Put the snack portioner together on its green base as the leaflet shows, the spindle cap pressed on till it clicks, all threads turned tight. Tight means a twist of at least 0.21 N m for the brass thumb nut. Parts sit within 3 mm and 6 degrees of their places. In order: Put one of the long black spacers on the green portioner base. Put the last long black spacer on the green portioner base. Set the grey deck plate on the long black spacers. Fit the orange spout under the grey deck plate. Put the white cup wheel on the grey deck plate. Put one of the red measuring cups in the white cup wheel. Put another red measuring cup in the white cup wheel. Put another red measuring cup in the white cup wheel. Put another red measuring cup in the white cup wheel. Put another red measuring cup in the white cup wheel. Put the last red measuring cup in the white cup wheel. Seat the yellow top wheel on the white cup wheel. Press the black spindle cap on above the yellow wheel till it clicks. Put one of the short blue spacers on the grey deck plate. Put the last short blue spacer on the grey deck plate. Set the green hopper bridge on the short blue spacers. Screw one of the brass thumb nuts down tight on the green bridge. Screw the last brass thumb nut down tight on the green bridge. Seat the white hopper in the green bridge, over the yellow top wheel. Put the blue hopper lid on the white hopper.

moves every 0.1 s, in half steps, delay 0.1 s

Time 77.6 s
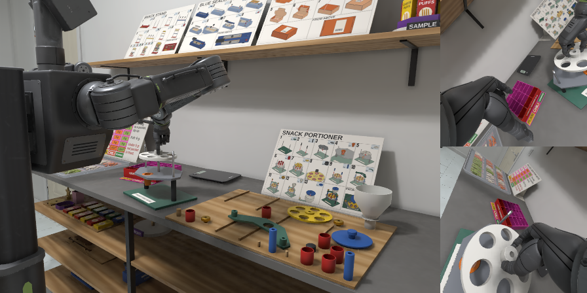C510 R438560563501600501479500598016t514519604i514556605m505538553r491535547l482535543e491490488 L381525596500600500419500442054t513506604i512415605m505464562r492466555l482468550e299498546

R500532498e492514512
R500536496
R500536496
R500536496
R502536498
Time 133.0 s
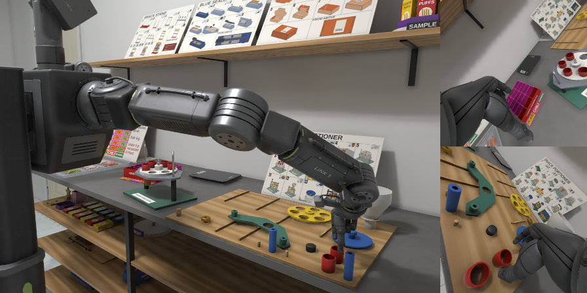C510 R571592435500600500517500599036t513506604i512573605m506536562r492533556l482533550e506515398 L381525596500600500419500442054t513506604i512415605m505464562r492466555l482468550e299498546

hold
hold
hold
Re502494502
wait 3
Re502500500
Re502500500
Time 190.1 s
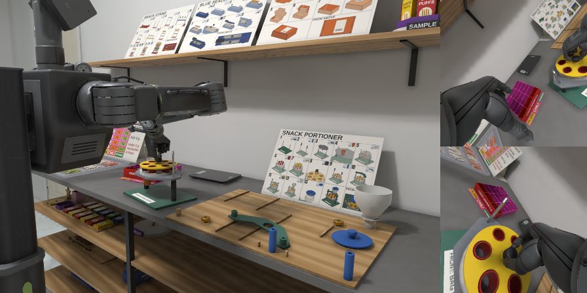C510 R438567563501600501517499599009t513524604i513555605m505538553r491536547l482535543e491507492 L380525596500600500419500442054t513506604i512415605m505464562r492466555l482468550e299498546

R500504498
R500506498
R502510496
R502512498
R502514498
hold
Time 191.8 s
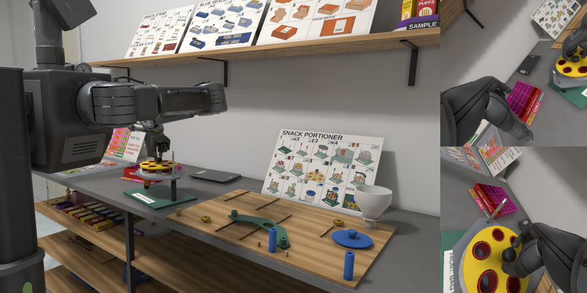C510 R438566563501600501517499599023t512515604i512565605m505536557r491535549l481535545e491507491 L381525596500600500419500442054t513506604i512415605m505464562r492466555l482468550e299498546

Rm500500505
Rr500500502l500500502
Rl500500501
Rr500500502l500500501
R504486494t500498500i500502500m500500501
R506462492502504502500r500500502e510476490
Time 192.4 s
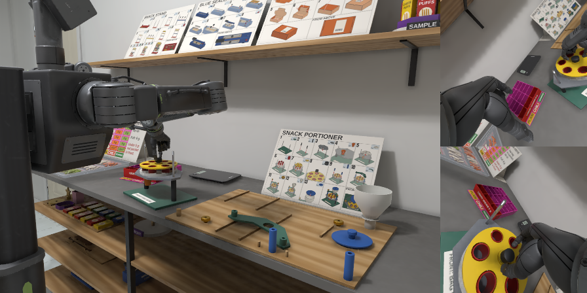C510 R438565563501600501517499599024t512514604i512565605m505536562r491534554l482533549e491506491 L381525596500600500419500442054t513506604i512415605m505464562r492466555l482468550e299498546

R519440475504508506500i500502500l501500501e521464475
R538426452504510508500
R559432426504512510500
R576448405504512510500
R584472395504514512500
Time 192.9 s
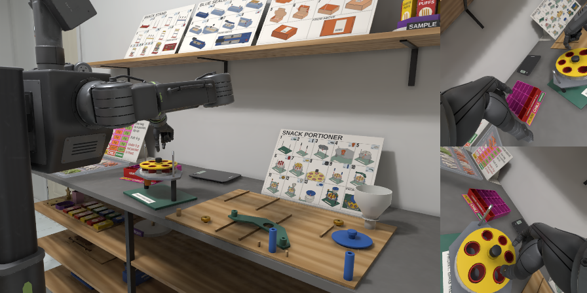C510 R444553555497600504523497597027t512512604i512567605m505536563r491534555l482533550e501500479 L380525596500600500419500442054t513506604i512415605m505464562r492466555l482468550e299498546

R588490390502514512500e571504369
R590504388502514512500e562512357
R590514388502514510500e550520352
R588522388502514510500e540528342
R588526388502512512500e525532331
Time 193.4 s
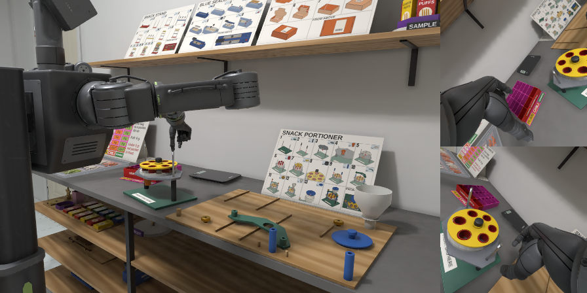C510 R463552533489599508533496594027t512512604i512567605m505536563r491534555l482533550e514503449 L381525596500600500419500442054t513506604i512415605m505464562r492466555l482468550e298498546

R588530388502512512500e507532328
R588532390504514512500e491532324
R586534390504514510500
R584536393504514510500
R584538393502514510500
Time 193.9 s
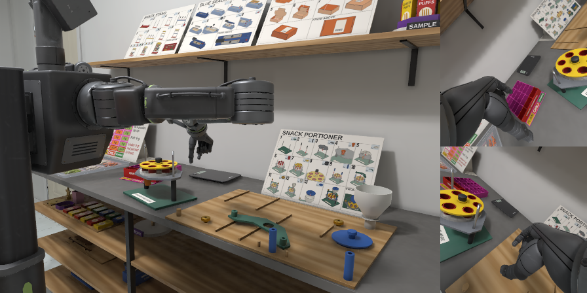C510 R483559508481597514543496590027t512512604i512567605m505536563r491534555l482533550e512510411 L381525596500600500419500442054t513506604i512415605m505464562r492466555l482468550e299498546

R584538393502514512500
R586538392502514512500
R584538393504514510500
R584538395504514510500e422502405
R584538395504514510500e429500423
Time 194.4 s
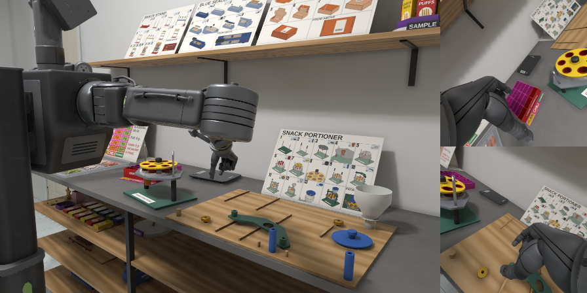C510 R500566488475595518551497586027t512512604i512567605m505536563r491534555l482533550e497511384 L381525596500600500419500442054t513506604i512415605m505464562r492466555l482468550e299498546

R584536395504514510500e435496437
R586538392504514510500e444500452
R586536392504514510500e452504462
R584538393504512510500e459516470
R582538397504510508500e467524477
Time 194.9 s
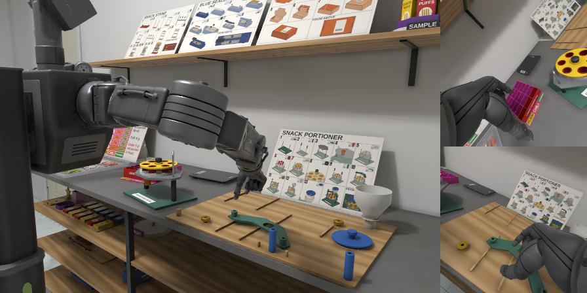C510 R518575466470592524560499580027t512512604i512567605m505536563r491534555l482533550e485512373 L381525596500600500419500442054t513506604i512415605m505464562r492466555l482468550e299498546

R578538401502508506500e477534487
R567540415
R547542436500502502500
R528534461
R513520481
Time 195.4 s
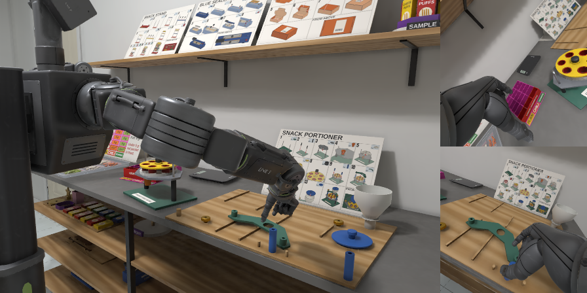C510 R533583448467590527564500577027t512512604i512567605m505536563r491534555l482533550e482519371 L381525596500600500419500442054t513506604i512415605m505464562r492466555l482468550e299498546

hold
hold
hold
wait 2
R496500500
hold
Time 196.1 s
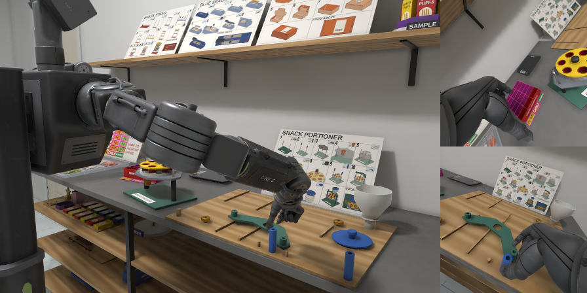C510 R534585447467590527564500577027t512512604i512567605m505536563r491534555l482533550e482519372 L381525596500600500419500442054t513506604i512415605m505464562r492466555l482468550e299498546

hold
hold
hold
R496512498t500505500i500495500
R496526498500502498500
R496536498t500505500i500495500
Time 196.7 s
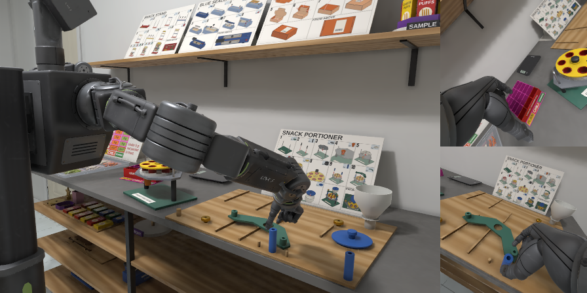C510 R534586447467590527564500577024t512514604i512564605m505536563r491534555l482533550e482520372 L381525596500600500419500442054t513506604i512415605m505464562r492466555l482468550e299498546

R498534498t500504500i500495500
R498522498t500503500i500495500
Rt500503500i500495500
Rt500503500i500495500
Rt500503500i500495500
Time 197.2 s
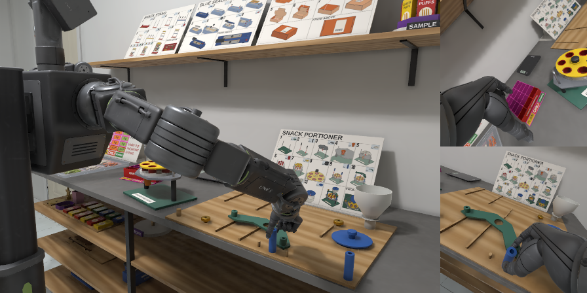C510 R534592447468591527564500576015t513520604i513557605m505536563r491534555l482533550e483521373 L381525596500600500419500442054t513506604i512415605m505464562r492466555l482468550e299498546

Rt500503500i500495500
Rt500503500i501495500
Rt500504500i501495500
Rt500501500i500498499
Rt500504499i500495498m500500498r500500499l500500499
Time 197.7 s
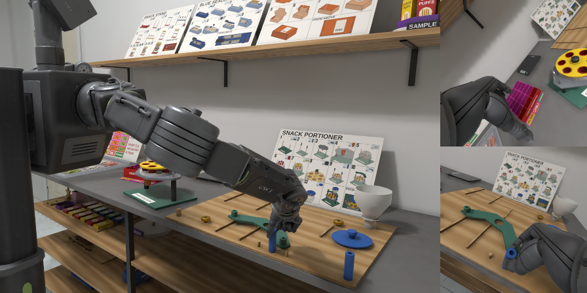C510 R534592447468591527564500576009t513523604i513552606m505536563r491534555l482533550e483521373 L381525596500600500419500442054t513506604i512415605m505464562r492466555l482468550e299498546

Rt500505499m500500497r500500497l500500498
Rt501507499i501494499
Rm500500497l500500498
Rm500500497r500500498l500500498
Ri501493498r500500498
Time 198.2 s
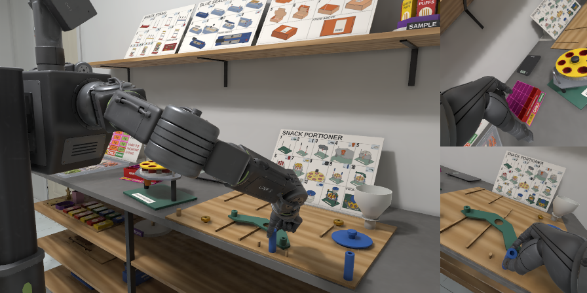C510 R534592447468591527564500576008t513524605i513551606m506537558r492534552l482533547e483521373 L381525596500600500419500442054t513506604i512415605m505464562r492466555l482468550e299498546

R498488498m500500498r500500498l501501498
R498468498t500506498m500500498r500501498
R498440500t500507498l500501498
R498414502m500501498
R493402520i501492497r500501499
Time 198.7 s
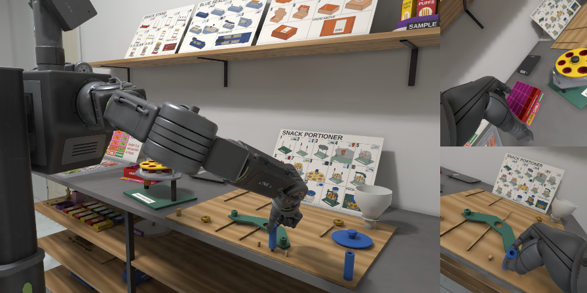C510 R534585447468591527564499576008t513524604i513551606m506537556r492535550l482534545e481518371 L381525596500600500419500442054t513506604i512415605m505464562r492466555l482468550e299498546

R482404551t501508498i501491497r500501498l500500499
R473420585t501510498m500500499e527472517
R464440610498500502500m500500498e545472530
R463456622l500501499e558482544
R459466626
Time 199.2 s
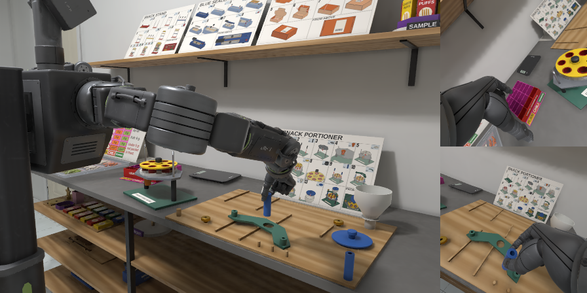C510 R529568462468591526565501576008t513524604i513550605m506538553r492536548l482535544e487511375 L381525596500600500419500442054t513506604i512415605m505464562r492466555l482468550e299497546

R457470626
R453470626
R451472624
R447470622
R441472620500500500500
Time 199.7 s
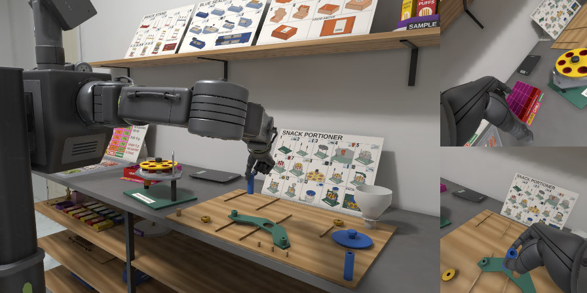C510 R519562491468591526564501576007t513524604i513550605m506538553r492536548l481535543e501510389 L381525596500600500419500442054t513506604i512415605m505464562r492466555l482468550e299498546

R435472617
R428470613
R422470607
R416470603
R412470600e537494619
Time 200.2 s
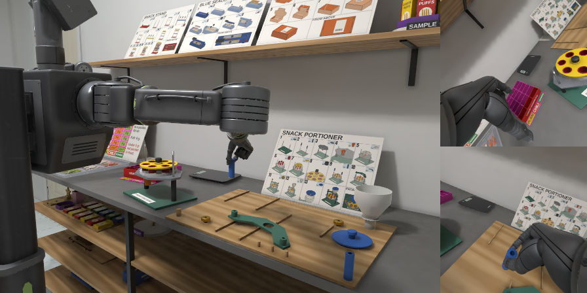C510 R505556513467591525564502577007t513524604i513550605m506538553r492536548l481535543e512511411 L381525596500600500419500442054t513506604i512415605m505464562r492466555l482468550e299498546

R408470596e529490623
R402470590500500500500e519484625
R397470586
R395472584
R395472582
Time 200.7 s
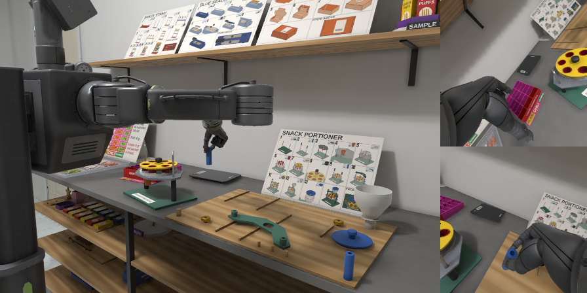C510 R485550533468591525564502576007t513524604i513550605m506538553r492536548l481535543e516508438 L381525596500600500419500442054t513506604i512415605m505464562r492466555l482468550e299498546

R395472580
R395470580e471482631
R395470580500498500500e459480632
R393470580e449474628
R393472580e439466623
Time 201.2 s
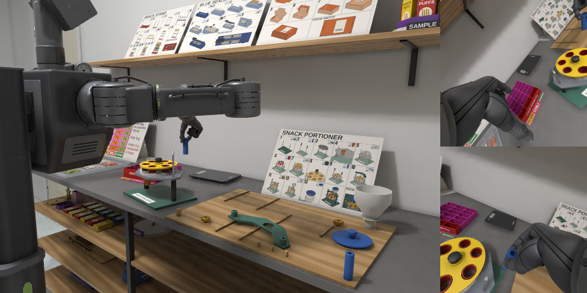C510 R462545551467591524564503577007t513524604i513550605m506538553r492536548l481535543e509505466 L381525596500600500419500442054t513506604i512415605m505464562r492466555l482468550e299498546

R395472580e429454615
R395472580e418446607
R395470580e410446600
R397470580e404460594
R399472580500500500500e399474586
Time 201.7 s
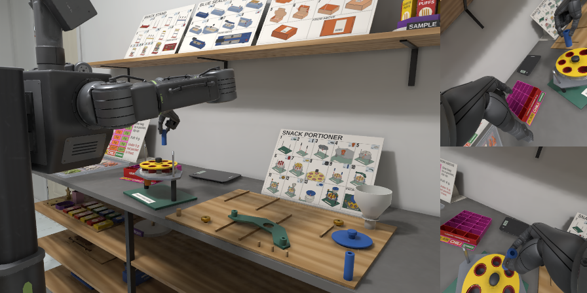C510 R439539569467592524564503577007t513524604i513550605m506538553r492536548l481535543e491494489 L380525596500600500419500442054t513506604i512415605m505464562r492466555l482468550e298498546

R403480576e399492578
R418496563e414506561
R446516542e440514542
R473524521
R492520506
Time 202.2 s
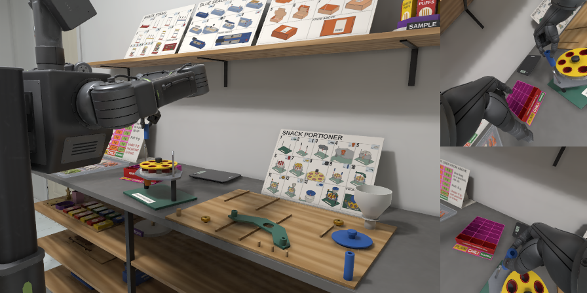C510 R421538583467592523564504577007t513524604i513550605m506538553r492536548l481535543e475494501 L380525596500600500419500442054t513506604i512415605m505464562r492466555l482468550e299498546

hold
R502502496502500502500t502510497r500501499
hold
hold
hold
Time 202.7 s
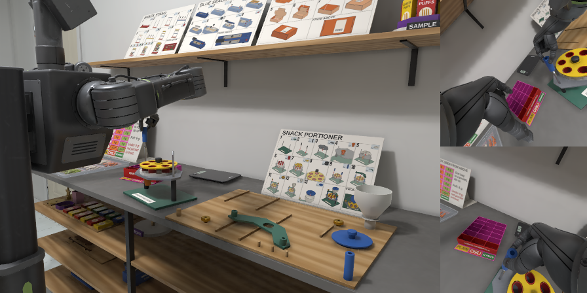C510 R420540583467591524564503577007t514524604i513551605m506538553r492537547l481536543e475495501 L380525596500600500419500442054t513506604i512415605m505464562r492466555l482468550e299498546

R504502496
R504506496
R502510496
R502512496
R500512496
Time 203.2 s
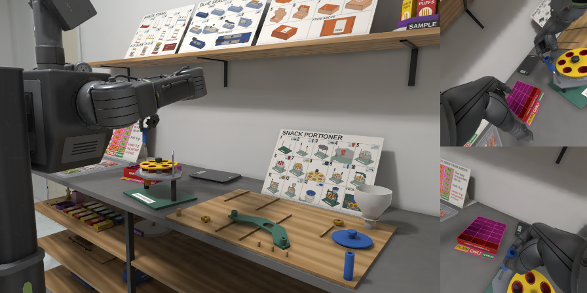C510 R421541583467591524564503577007t514524604i513551605m506538553r492537547l481536543e475496501 L381525596500600500419500442054t513506604i512415605m505464562r492466555l482468550e299498546

R500512498
R500510498
R502510498
R502512496
R502512496
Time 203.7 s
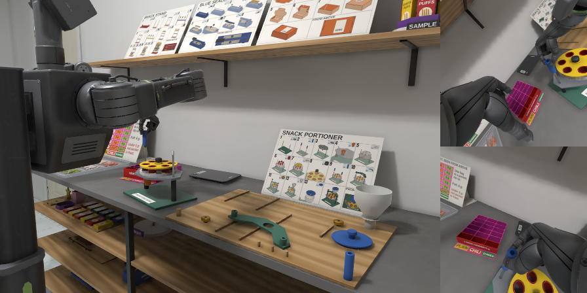C510 R421544584467591524564503577007t514524604i513551605m506538553r492537547l481536543e475498502 L380525596500600500419500442054t513506604i512415605m505464562r492466555l482468550e299498546

R500512496
R500510496t500509497
R500508496
hold
hold
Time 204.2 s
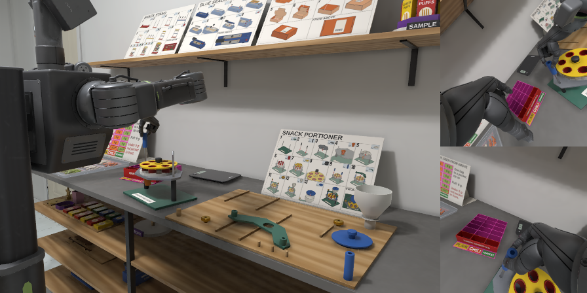C510 R421546583467591524564503577007t514524604i513550605m506538553r492537547l481536543e475499502 L380525596500600500419500442054t513506604i512415605m505464562r492466555l482468550e299498546

R502498498
hold
hold
hold
hold
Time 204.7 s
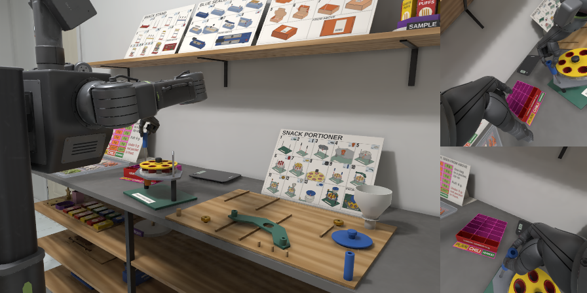C510 R421546583467591524564503577007t514525604i513550605m506538553r492537547l481536543e475499502 L380525596500600500419500442054t513506604i512415605m505464562r492466555l482468550e299498546

hold
R502500498
R502500500
hold
hold
R500502496
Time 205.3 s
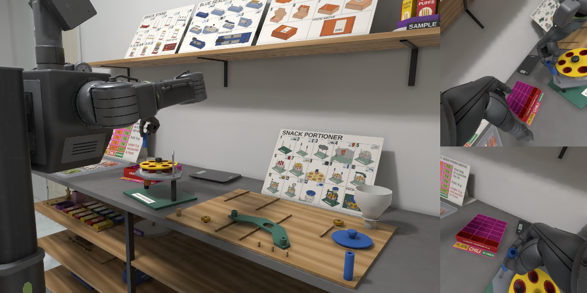C510 R421546584467591524564503577007t514525604i513550605m506538553r492537547l481536543e475499502 L380525596500600500419500442054t513506604i512415605m505464562r492466555l482468550e299498546

R500502494
R498502492
R498500492
R500500494
R502500498
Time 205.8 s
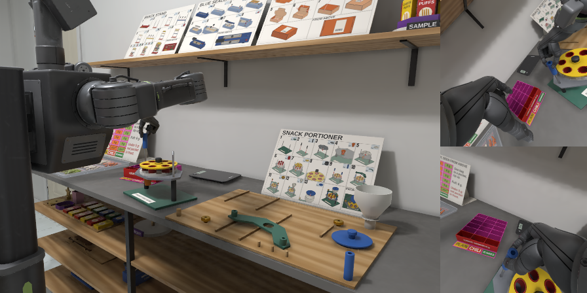C510 R421547583467591524564503577007t513525604i513550605m506538553r492537547l481536543e475499502 L381525596500600500419500442054t513506604i512415605m505464562r492466555l482468550e299498546

hold
hold
hold
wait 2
R502498496
hold
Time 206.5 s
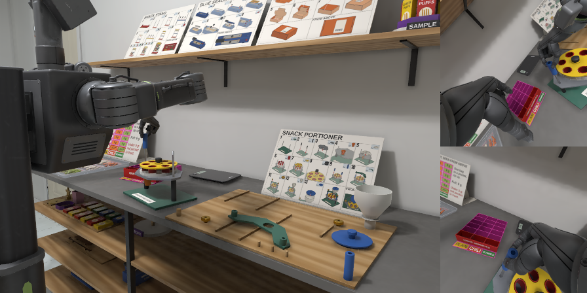C510 R421547583467591524564503577007t513525604i513550605m506538553r492537547l481536543e475499502 L380525596500600500419500442054t513506604i512415605m505464562r492466555l482468550e299498546

hold
R502500494500500498500
R500502494
R500504496502500496500
R498506496
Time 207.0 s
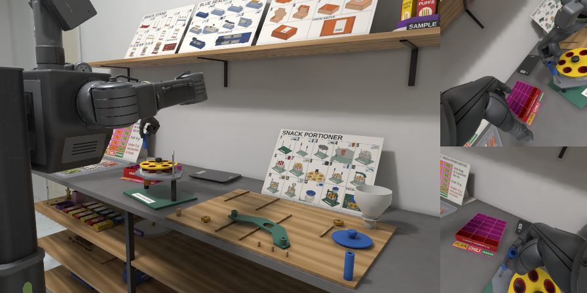C510 R421547583468592524564503577007t513525604i513550605m506538553r492537547l481536543e475499502 L381525596500600500419500442054t513506604i512415605m505464562r492466555l482468550e299498546

R500506496502500496500
hold
R500500496
hold
hold
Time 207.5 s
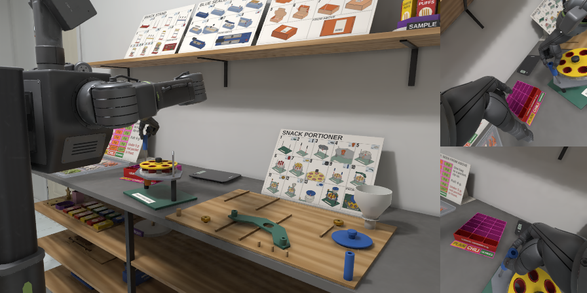C510 R421548583469592525564501577007t513525604i513550605m506538553r492537547l481536543e475500502 L380525596500600500419500442054t513506604i512415605m505464562r492466555l482468550e299498546

R500520498
R500544498
R500570498500500498500t500508498i502490497
R498582498498500496500e488540508
R498578498e484540511
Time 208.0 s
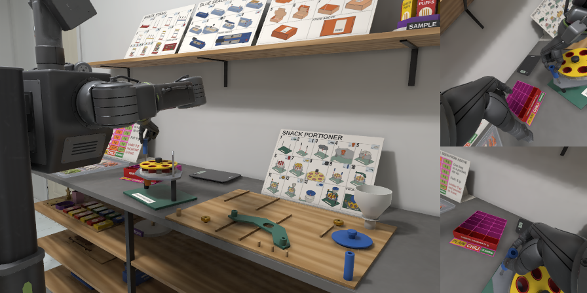C510 R421556583470592524564500577007t513525604i513550605m506538553r492537547l481536543e474505503 L380525596500600500419500442054t513506604i512415605m505464562r492466555l482468550e299498546

R498566498e484534511
R500542496500500498500
hold
hold
hold
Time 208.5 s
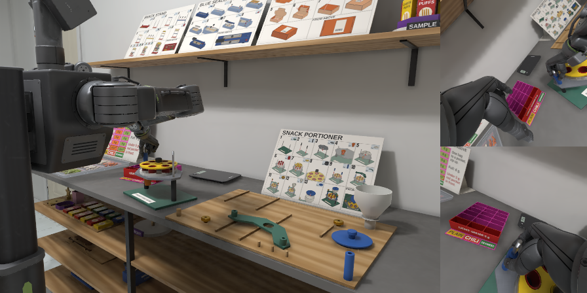C510 R420567583472593524564500577007t512525604i514550605m506538553r492537547l481536543e472509504 L381525596500600500419500442054t513506604i512415605m505464562r492466555l482468550e299498546

hold
Rt501504499i500496498
R500496498t500499500i500499500
Ri500501500
Rt500498500i500501500
Rt500498500i500502500
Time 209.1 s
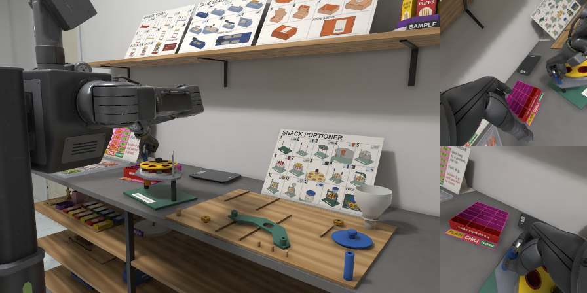C510 R420567583472593523564500577009t512523604i514552606m506538553r492537547l481536543e472509504 L380525596500600500419500442054t513506604i512415605m505464562r492466555l482468550e299498546

R502494496t500497500i500503500
R506480492t500492500i500511500m500499504r500498502l501498502
R512460488t500488501i499514500m500500505r500499503l500499502
R517434483500502500500t500492501m500500505r500498506l500499503
R523414479500504500500m500500505r500499504e521450485
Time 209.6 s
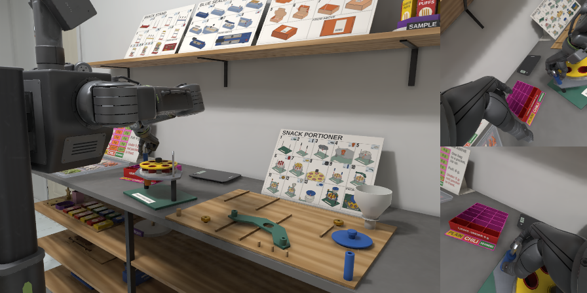C510 R422562582472593524564500577027t512512605i513565606m506537557r492535550l481534545e475506503 L380525596500600500419500442054t513506604i512415605m505464562r492466555l482468550e299498546

R543410462500506500500m500499504r500500502l501498503e541444470
R564418443502508500500t501500500m500500503r500500502l501499503e566446449
R587442422502510500500l501499502e579446433
R601464412500510500500l500500502e583448421
R608486408498510502500r500500502e584462411
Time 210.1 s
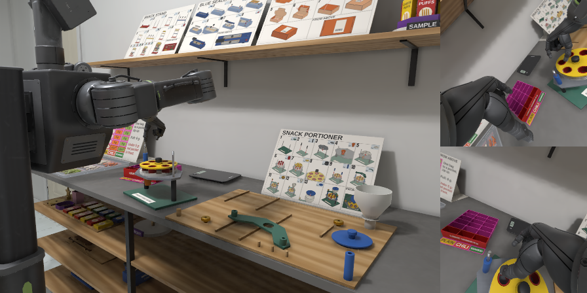C510 R433547573473593527568498573028t513511605i513567606m506537562r492534554l482533548e488495492 L380525596500600500419500442054t513506604i512415605m505464562r492466555l482468550e299498546

R608498406498510502500e584480403
R608508406498510502500e582498397
R608512406500510500500e576508391
R608516406500510500500e569516385
R608520406500510500500e561520379 L504498494
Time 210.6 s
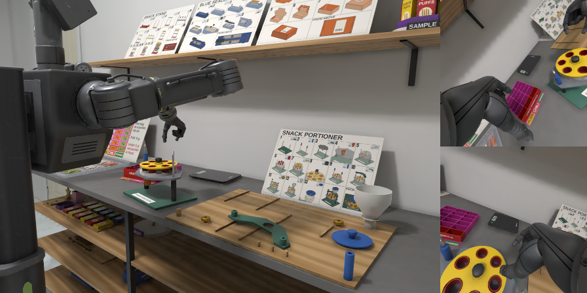C510 R456547554474592529573499568028t513511605i513567606m506537562r492534556l482533550e505493470 L381525596500600500419500442054t513506604i512415605m505464562r492466555l482468550e298498546

R606522406498510500500e553526376 L521496483500492500500
R606524406498510500500e543526370 L545494470500484500500
R606524404500510500500e533536365 L576490451500472500500
R604524402500510502500 L598488438500464500500
R602524400500510502500 L613486427500460500500
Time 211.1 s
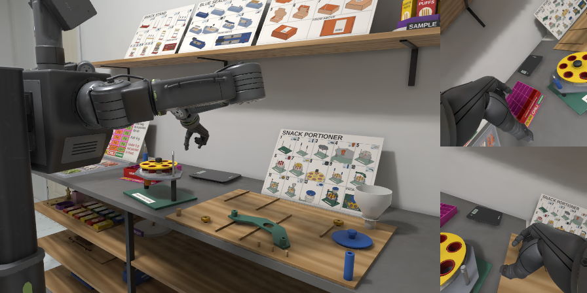C510 R479552535476592531578499563028t513511605i513567606m506537562r492534556l482533550e515500441 L389524591500600500426499433054t513506604i512415605m505464562r492466555l482468550e304493550

R600524400500510500500 L617486425500460500500e602428536
R596524398500510500500 L615488425500462500500e613408523
R594524398500510500500 L607494432500468498500e614404509
R592524394500510500500 L584506443502478498500
R590522394500510500500 L558516460
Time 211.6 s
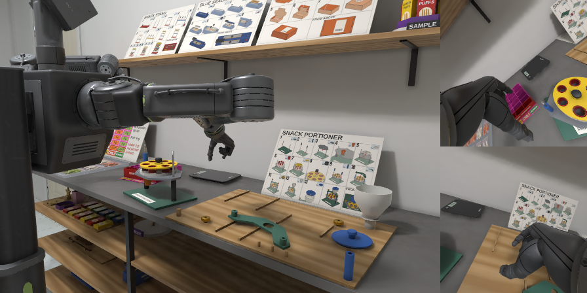C510 R503558512478592533582499557028t513511605i513567606m506537562r492534556l482533550e512508410 L415522575500600500447499415054t513506604i512415605m505464562r492466555l482468550e326476555

R588522392500510500500 L531514477
R584522395500510500500
R584522393500512500500 L500502498
R582522391500512500500e435528417
R582522387500510500500
